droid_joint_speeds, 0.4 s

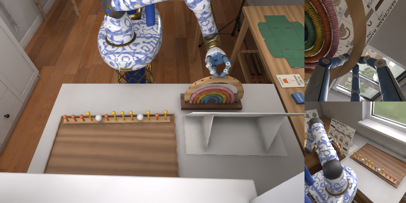R joints -68 61 23 101 -107 100 157, 342 457 202, 100 2 -8, 8 -1 100, 20, tips 0 -25 147, 11 9 144, -12 8 144. Torso joints 566. Base. Camera 939 229 836, -59 -6 -81, -4 100 -4

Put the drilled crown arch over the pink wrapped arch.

[0.00, 0.00, 0.00, 0.00, 0.00, 0.00, 0.00, 0.97, 0.000, 0.000, 0.000, 0.000, 0.000, 0.000, 0.000, 0.000, 0.000, 0.000, 0.000, 0.000, 0.000]
